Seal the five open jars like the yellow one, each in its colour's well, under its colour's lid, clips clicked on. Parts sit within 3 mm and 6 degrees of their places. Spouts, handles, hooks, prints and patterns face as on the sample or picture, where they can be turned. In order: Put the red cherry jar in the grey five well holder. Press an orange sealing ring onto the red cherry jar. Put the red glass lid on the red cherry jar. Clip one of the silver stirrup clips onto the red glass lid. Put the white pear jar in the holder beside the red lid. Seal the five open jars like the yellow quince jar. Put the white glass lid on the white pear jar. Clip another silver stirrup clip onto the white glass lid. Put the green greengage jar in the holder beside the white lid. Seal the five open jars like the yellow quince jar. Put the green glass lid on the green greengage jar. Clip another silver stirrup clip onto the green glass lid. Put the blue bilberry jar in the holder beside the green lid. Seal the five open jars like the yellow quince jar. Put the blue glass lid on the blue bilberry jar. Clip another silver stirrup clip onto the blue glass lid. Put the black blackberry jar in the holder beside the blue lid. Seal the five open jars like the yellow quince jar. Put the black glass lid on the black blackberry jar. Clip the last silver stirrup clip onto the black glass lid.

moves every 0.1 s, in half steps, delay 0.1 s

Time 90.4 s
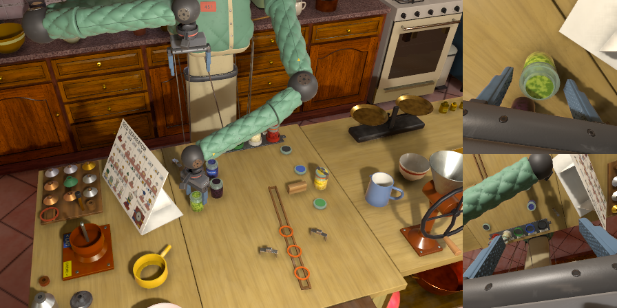C541 R465685567500600500402500478110e344648589 L465815542500600501422500563076e568720606

L500504504500500500460
L500496504500500500460
L501496503500500500490
L502496501500500500490
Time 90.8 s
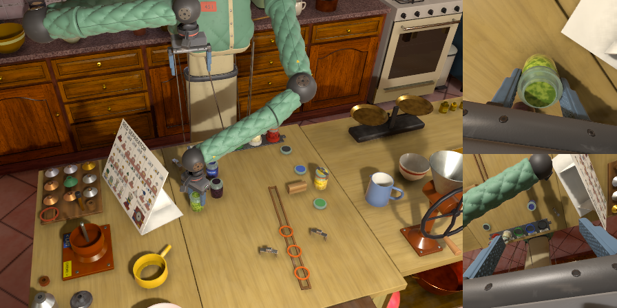C541 R465685568500600500402500478110e344648589 L465816543500600500422500563054e568721606

L501492503500500500490
L501478503
L502458501e496482491
L502428501e505466484
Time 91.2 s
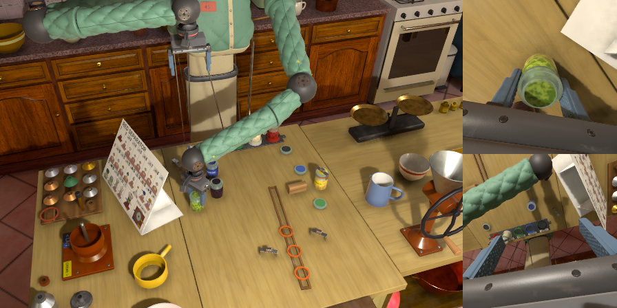C541 R465685567500600500402500478110e344648589 L465815543500600500422500563054e568720606

L504404505500498500500e512462484
L511394524500494500500e531460489
L523402550500486500500e547464497
L535436582500478500500
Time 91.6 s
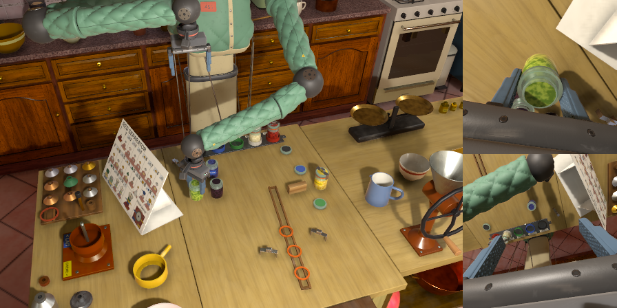C541 R465685568500600500402500478110e344648589 L466796545500600499420500560054e578710603

L549472605500470500500
L554496620502466501500
L556498621502464501500e572528544
L555502623503466499500e568526546
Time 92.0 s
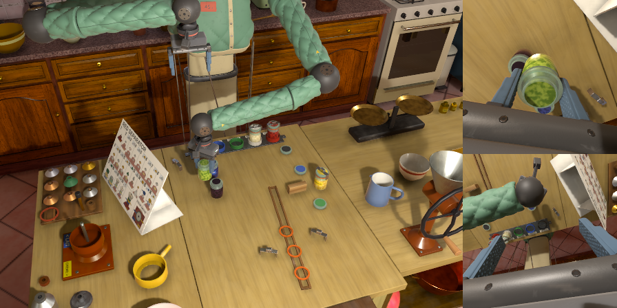C541 R466685568500600500402500478110e344648589 L476790567499600499409500541054e595713611

L554500620501466498500e565526546
L552500623500466500500e565530554
L552500623502466501500e565530558
L555500623502466501500e564526560
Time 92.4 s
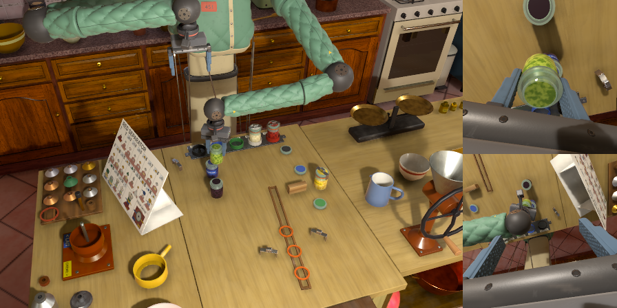C541 R465685568500600500402500478110e343648589 L487790591500600499402500518054e610718623

L554500620501466498500
L556500621501464498500
L553500617500466500500
L552506619502466501500e556528576
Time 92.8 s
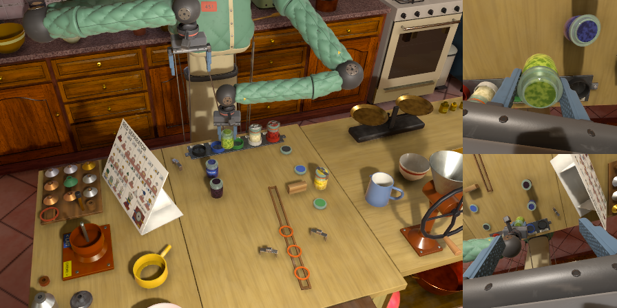C541 R466685568500600500402500478110e343648589 L496790613500600499400500496054e620723633

L549514612502468501500e551526576
L535542582500478500500e534528562
L520568546501488498500e512530544
L509566520e500524526
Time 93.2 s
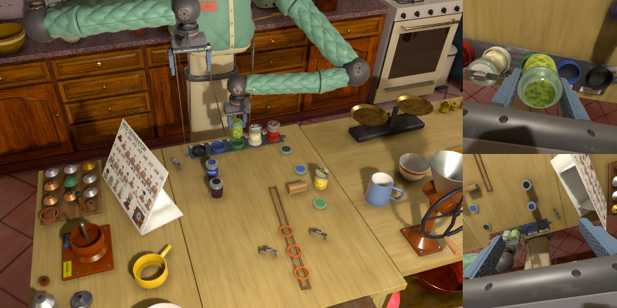C541 R466684568500600500402500478110e343648589 L506797635500600499403500474054e630731650

L503546507500498500500e499514513
L502520501
L501506503
hold
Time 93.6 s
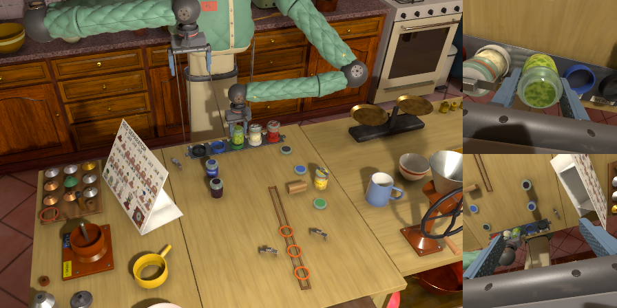C541 R465685567500600500402500478110e343648589 L507805637500600500404500472054e630733653

hold
L498502518500502500500
L493512529500504500500
L493524529
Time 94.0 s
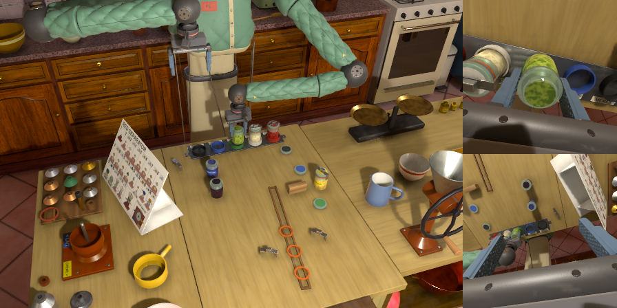C541 R466685568500600500402500478110e343648589 L506806639500600500404500473054e629735654

L497532519
L500534512
L500526507
L501514503e498500496
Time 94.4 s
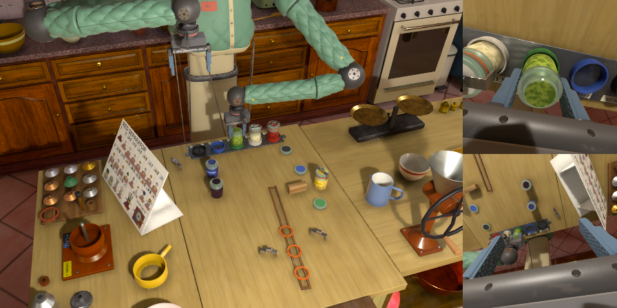C541 R465685568500600500402500478110e343648589 L505813642500600500403500474054e628738656

L499506502e498496492
hold
L501498503500500500517
hold
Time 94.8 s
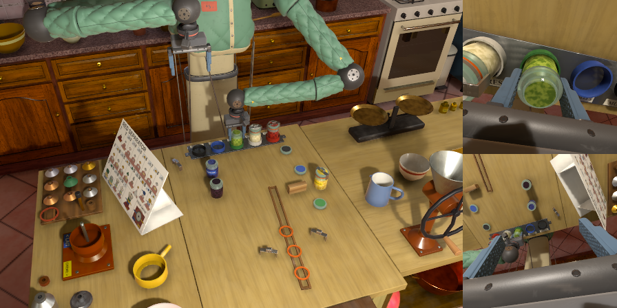C541 R465685568500600500402500478110e343648589 L505815642500600500404500474054e628738655

hold
hold
L502498501
hold
hold
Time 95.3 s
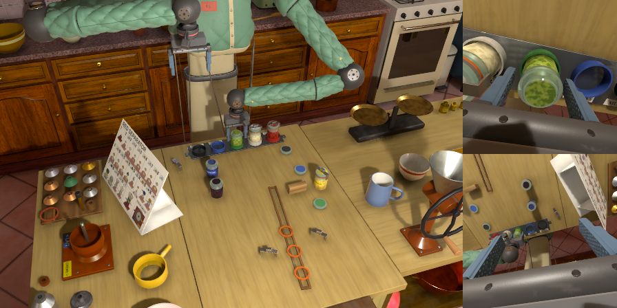C541 R465685568500600500402500478110e343648589 L505815642500600500404500474071e628738655

hold
L501480503
L502458501
L505432492
L511420476500502500500e514458474
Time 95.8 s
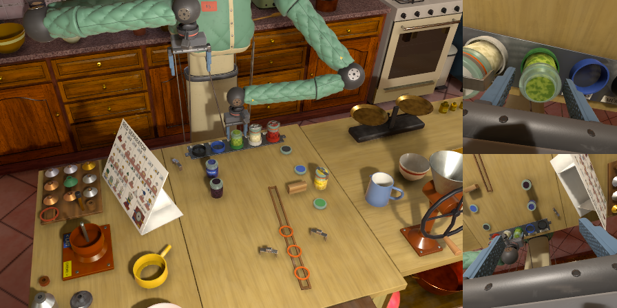C541 R465685568500600500402500478110e343648589 L505809641500600500404500474071e629736654

L524446440e519448470
L536478402500502500500e522448473
L543504385500502500500e517458480
L544510379500504500500e513462480
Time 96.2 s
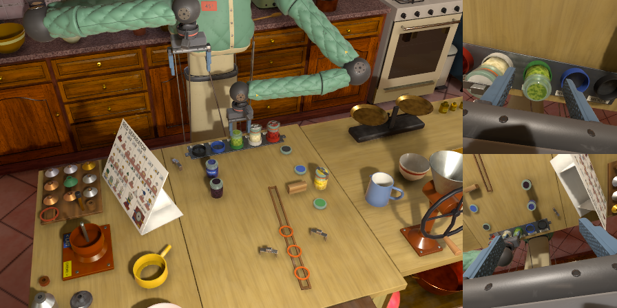C541 R465685568500600500402500478110e343648589 L510800630500600500403500475071e632728650

L544512383e507466478
L546512380499504502500e501470477
L543512385e495476475
L544512383498502499500e489480472
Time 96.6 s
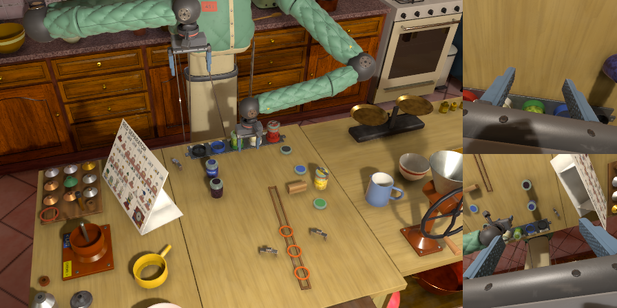C541 R465685567500600500402500478110e343648589 L520804601500600501402500478071e634720645

L543512380498504499500e483482468
L544514383e480486468
L545514382e475488465
L544514383498502499500e469492463
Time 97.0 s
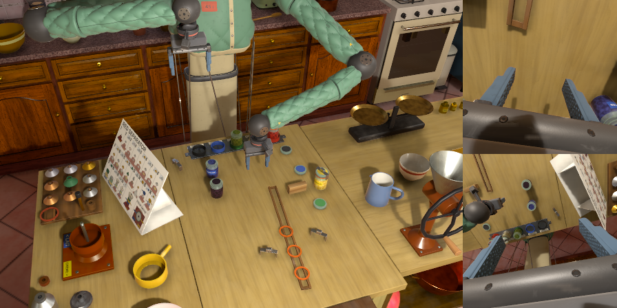C541 R465685568500600500402500478110e343648589 L529807575500600501402500480071e631716639

L541510384497504501500e464494460
L544510383e459498460
L545512382500504500500e451500454
L544512383e445502453
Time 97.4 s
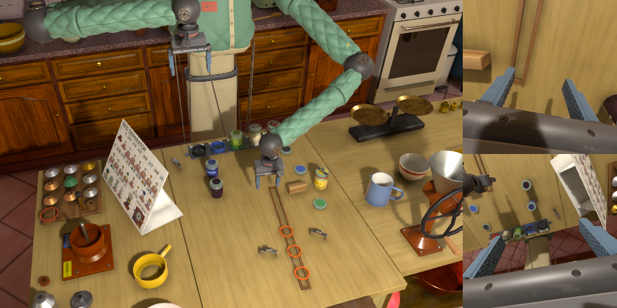C541 R465685568500600500402500478110e343648589 L538810550500600500402500482071e624714631

L542512382498504499500e436506452
L543512385e427504446
L538510396497502501500e427504451
L536508407497502501500e426506453
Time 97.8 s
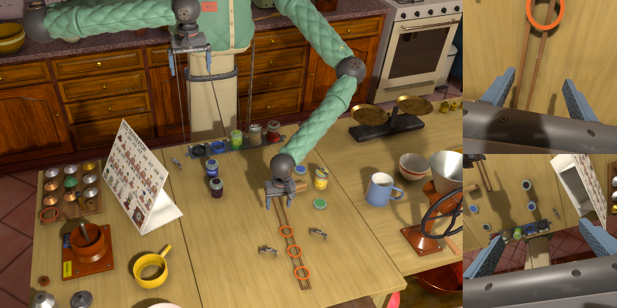C541 R465685567500600500402500478110e343648589 L547813524500600501401500484071e613714622

L527506436498502499500
L516502456
L507498481
hold
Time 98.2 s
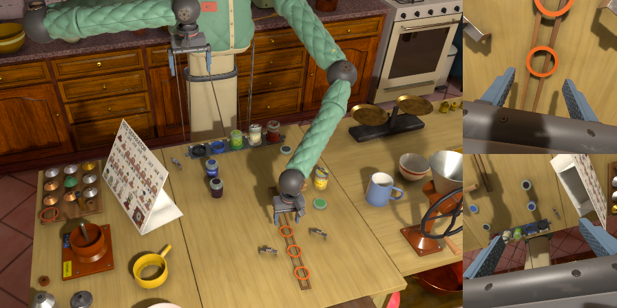C541 R465685567500600500402500478110e343648589 L551815511500600500401500485071e606714618

hold
hold
L506518499
L509538494
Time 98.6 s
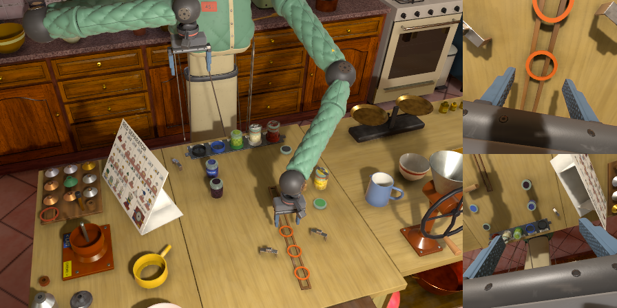C541 R465685568500600500402500478110e343648589 L551815511500600500401500485071e606714618

L508548495
L504540498
L503524502
L502506504498500499471
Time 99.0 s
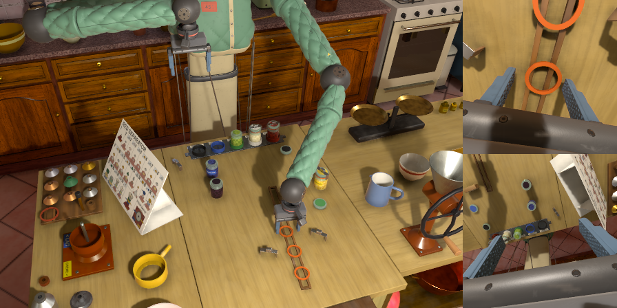C541 R465685567500600500402500478110e343648589 L553824509500600500401500485071e601719617

hold
hold
hold
L502496501500500500497
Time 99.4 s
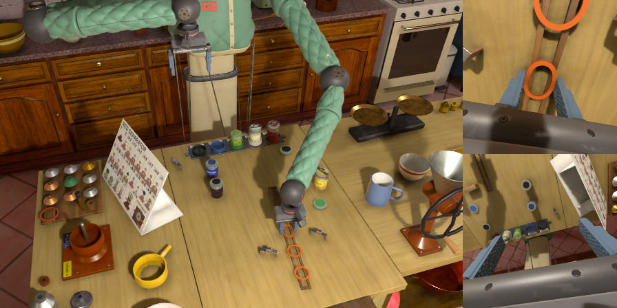C541 R465685568500600500402500478110e343648589 L553825510500600500401500485042e600719617

hold
L500494504
L497480512
L493466526e508490498
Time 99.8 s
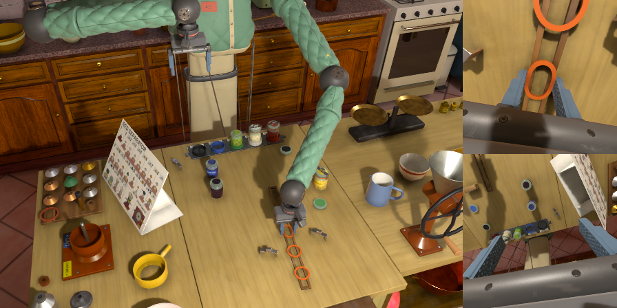C541 R465685567500600500402500478110e343648589 L553825510500600500401500485039e602719618

L485460552499498502500e531488510
L473462583499498502503e548494526
L464466608502496501500e552498533
L458470621e548500536
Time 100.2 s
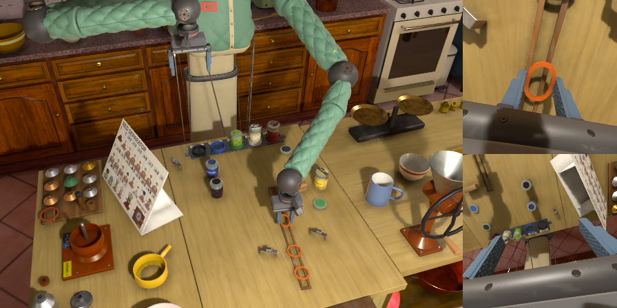C541 R465685568500600500402500478110e343648589 L549818520500600499401500484039e611716622

L455472626502496501500e546502536
L456474624500496500497e540504535
L455474626e535506534
L457472622502496501500e529508533
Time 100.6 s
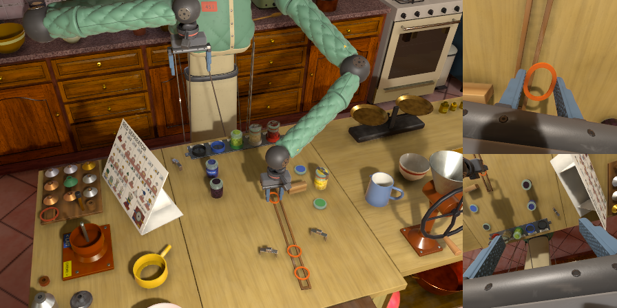C541 R465685568500600500402500478110e343648589 L539812547500600499402500481039e626715633

L457474627e526510531
L458474625502496501500e521510527
L455474626502496501500e517512525
L456472624e514512523
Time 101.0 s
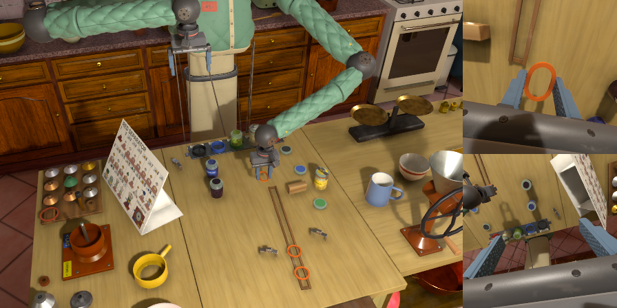C541 R465685568500600500402500478110e343648589 L530806573500600499402500479039e633716640

L457472622502496501503e509514520
L457472622e504516519
L456474624501496498500e501522517
L457474622500496500497e498522515
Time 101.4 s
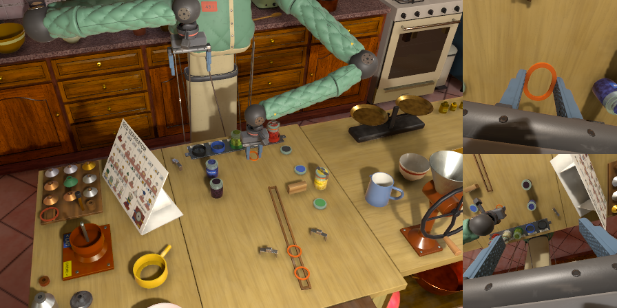C541 R465685568500600500402500478110e343648589 L520801599500600499403500476042e635719645

L457474622502496501500e494524513
L460474619e491528511
L461484613500498500500e485534509
L467496600500496500500e482534510
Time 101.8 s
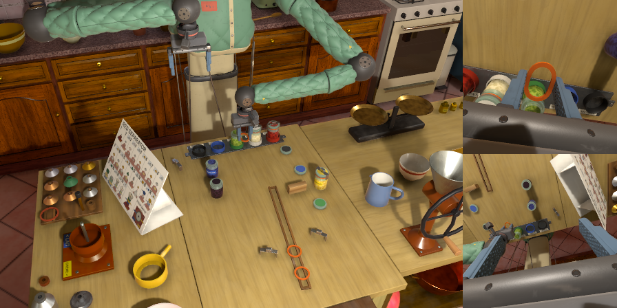C541 R465685568500600500402500478110e343648589 L513796621500600500403500474039e634723648

L477512569
L488522537
L498516515500500500503
L501506506
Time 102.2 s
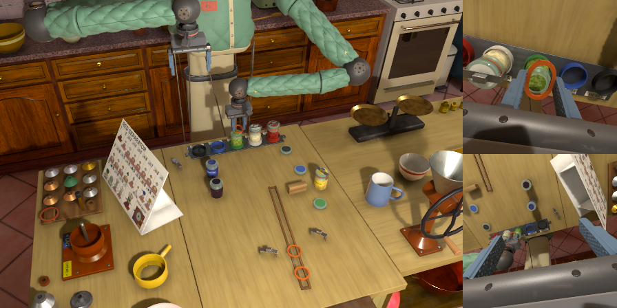C541 R465685568500600500402500478110e343648589 L507799636500600499404500472039e631730651

hold
hold
L501498503500500500497
hold
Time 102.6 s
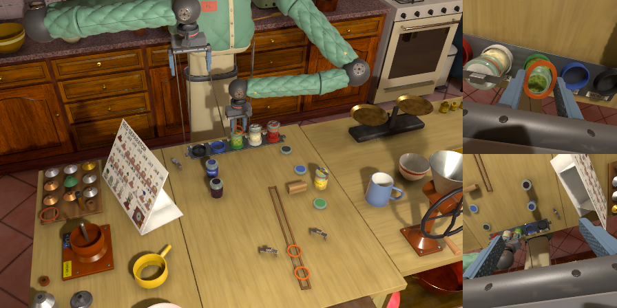C541 R465685568500600500402500478110e343648589 L507799636500600499404500472042e631730651

hold
hold
L496504521
L492514538
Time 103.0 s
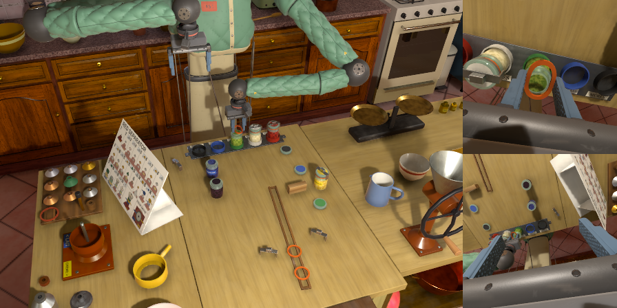C541 R465685568500600500402500478110e343648589 L507799637500600500404500472039e630731651

L492526538500500500503
L495532523
L498524511
L501510503500500500520
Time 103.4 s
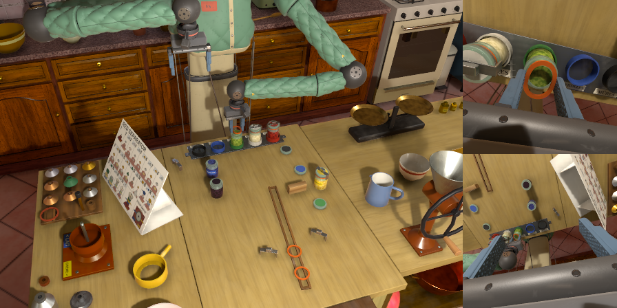C541 R465685568500600500402500478110e343648589 L505805642500600500404500472042e629735653

hold
hold
hold
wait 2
L502480504e503486488
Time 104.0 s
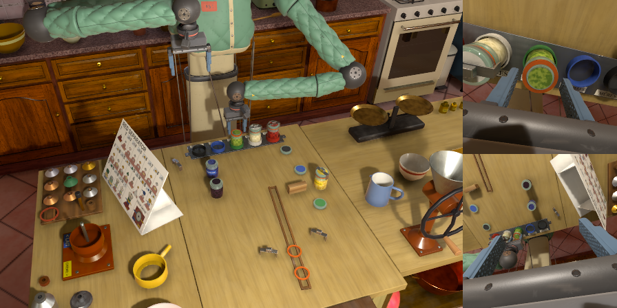C541 R465685568500600500402500478110e343648589 L505806642500600500404500472062e629736654

L506460499e508476484
L521446478500498500500e522462488
L540446457500496500509e535450497
L563464431500492500500e550442508
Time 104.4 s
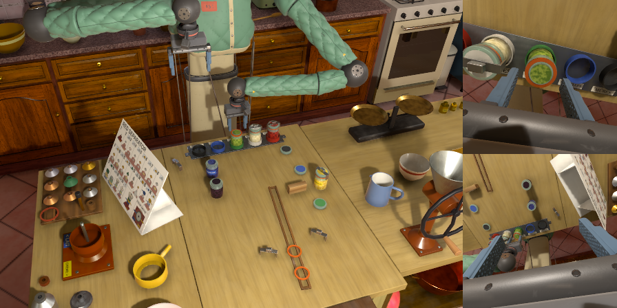C541 R465685568500600500402500478110e343648589 L508798639500600500404500471062e633729652

L579484413500490500500e556442517
L589496405500490500500e553446522
L586496406500490500500e543450518
L584496406500490500500e535456515
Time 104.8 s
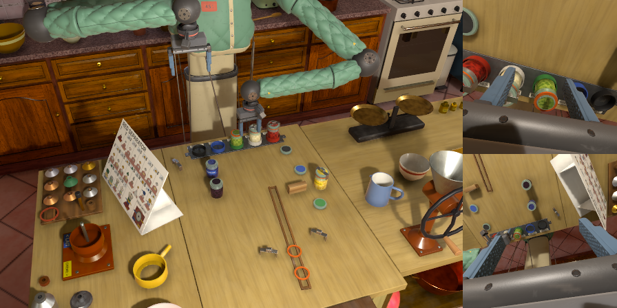C541 R466685568500600500402500478110e343648589 L524794620500600500406500465071e644717656

L583498408500490500500e530460512
L584496406500490500500e525464509
L587496404498490499500e520468506
L584496406498490499500e513474501
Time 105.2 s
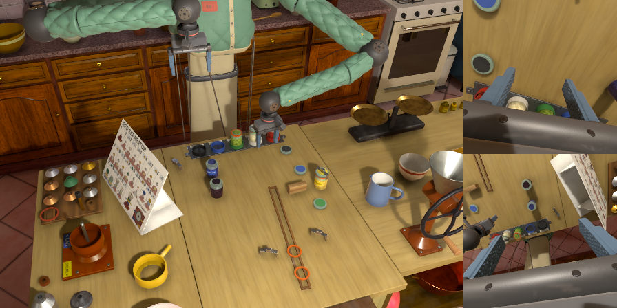C541 R466685568500600500402500478110e343648589 L542794600500600501409500458071e650710659

L587498404498490499500e509476496
L584496406500490500500e503482492
L583496408500490500500e499486487
L583496408498490499500e495488482
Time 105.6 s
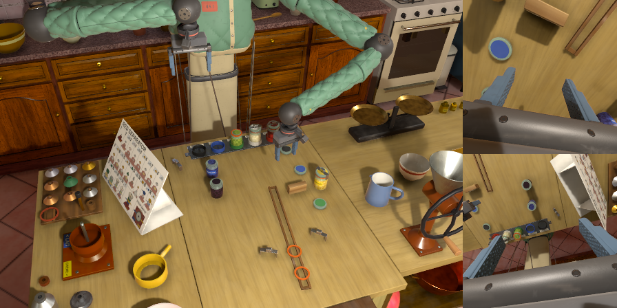C541 R466685568500600500402500478110e343648589 L558794582500600501412500452071e652706660

L585498405498490499500e491490477
L584496406498490499500e485494471
L583500408498490499500e481498467
L572522418498490499500e473510464
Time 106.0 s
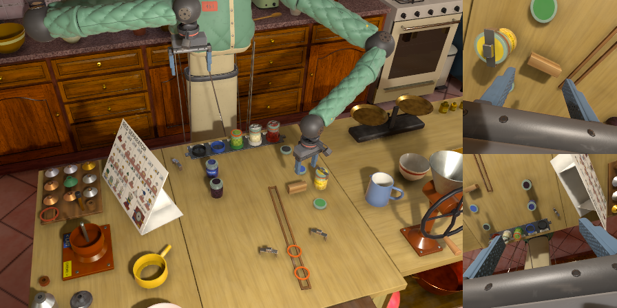C541 R466685568500600500402500478110e343648589 L578794559500600500416500445071e651702656

L561546430500492500500
L539572458
L513586487498498499500
L500574504
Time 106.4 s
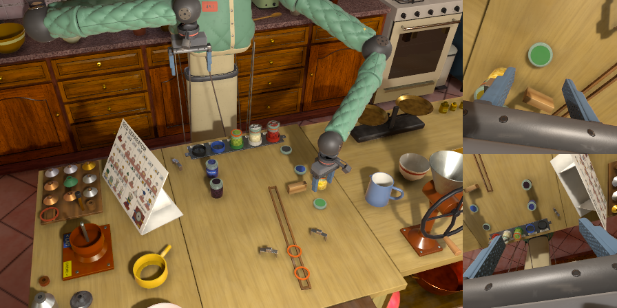C541 R466685567500600500402500478110e343648589 L589806546500600501419500441071e646708652

L497548505
L498522503e480514483
hold
hold
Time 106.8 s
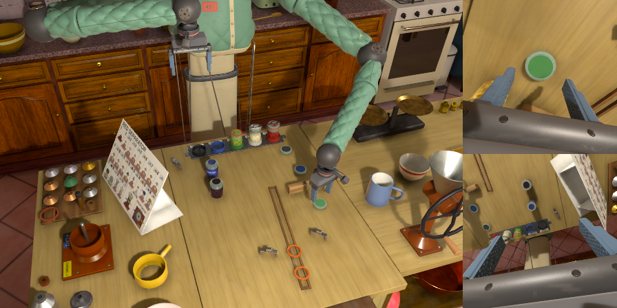C541 R466685568500600500402500478110e343648589 L589815547500600500419500441071e644711651

hold
hold
hold
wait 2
L503518499
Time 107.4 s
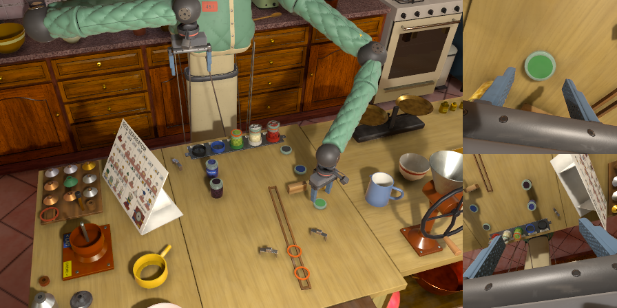C541 R466685568500600500402500478110e343648589 L589815547500600500419500441071e644711651

L505538496
L504550498
L503542499500500500460
L501526503500500500460
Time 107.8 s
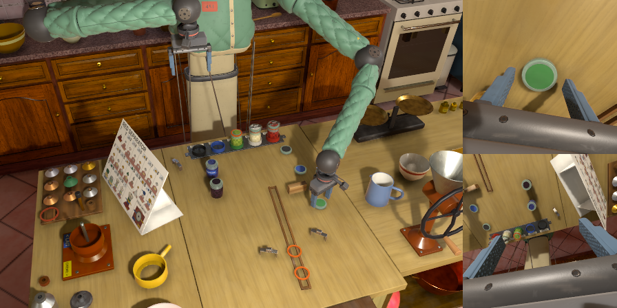C541 R466685568500600500402500478110e343648589 L590824546500600500419500441071e640716650

L499506502499500502460
L499498502498500499460
L501494503498500499490
L499478502500500500490
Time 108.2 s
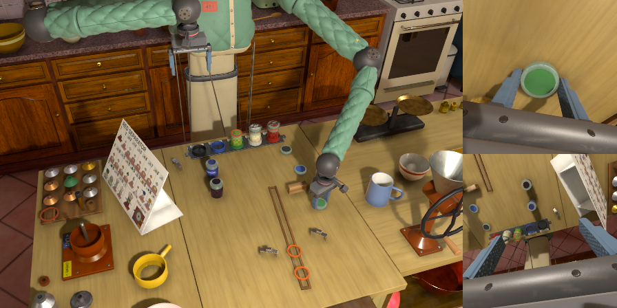C541 R466685568500600500402500478110e343648589 L589825546500600500419500441053e640716650

L501456503500500500490e502482489
L499422502e513466491
L500394504e519458496
L485380519502502501500e524456503
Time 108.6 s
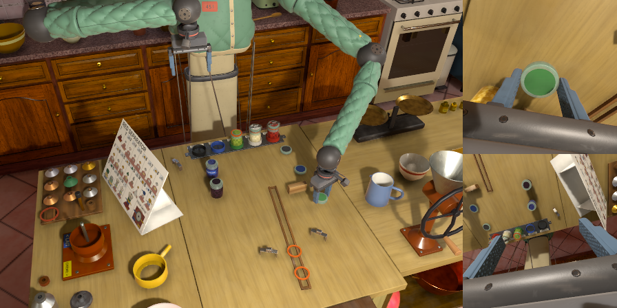C541 R466685567500600500402500478110e343648589 L589811546500600500419500441053e645709651

L469386537502504501500e523460508
L442420565500508500500e519476512
L420462589500510500500e509498513
L408490600502510501500e501512510
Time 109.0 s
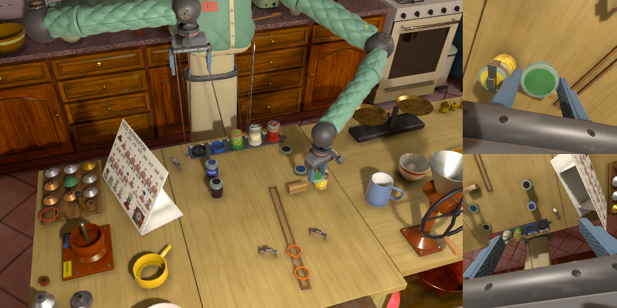C541 R466684568500600500402500478110e343648589 L578794558500600499416500445053e651702656

L407500602502510501500e497516505
L405506603502512501500
L408506603500512500500
L408504603500510500500
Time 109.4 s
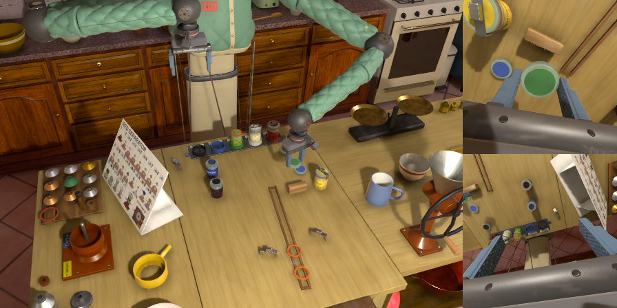C541 R466685568500600500402500478110e343648589 L559795579500600499412500452053e652706659

L404504605502510501500e480528490
L404502605502512501500e477526483
L407504604500512500500
L408504603500512500500
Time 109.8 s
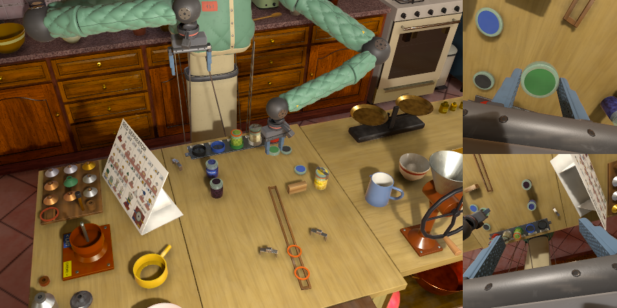C541 R466685568500600500402500478110e343648589 L539796601500600500409500459053e648712658

L408502600502512501500e462542478
L409504601502512501500e458542473
L409504601500510500500e453548473
L414504597500510500500e450550475
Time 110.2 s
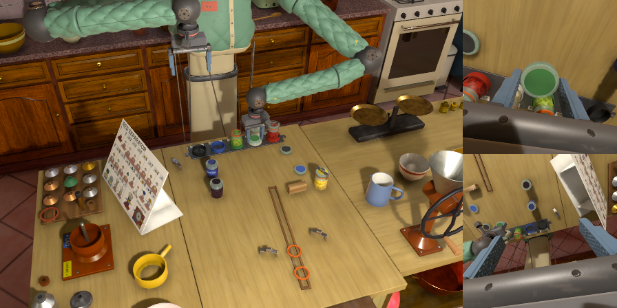C541 R466685568500600500402500478110e343648589 L522797619500600500406500466053e642718655

L426502586500510500500e450544478
L445500564
L465500544500504500500
L484498521
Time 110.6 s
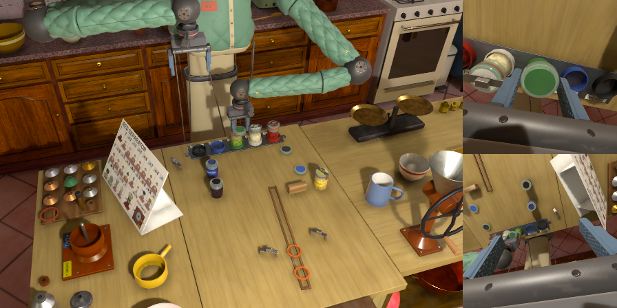C541 R465685568500600500402500478110e343648589 L507798635500600500404500472053e631730650

hold
hold
hold
hold
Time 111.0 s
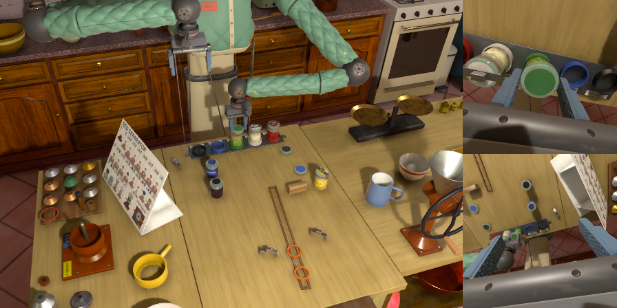C541 R466685568500600500402500478110e343648589 L507798636500600500404500472053e631730650

hold
L501500503
L502500504
hold
L503498502
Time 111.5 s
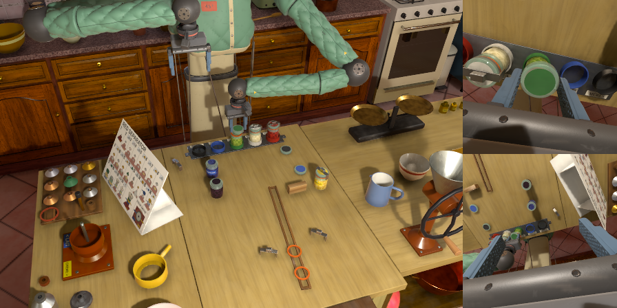C541 R465685568500600500402500478110e343648589 L507798636500600500404500472053e631730650

hold
hold
L496506521
L492518535
L493530533
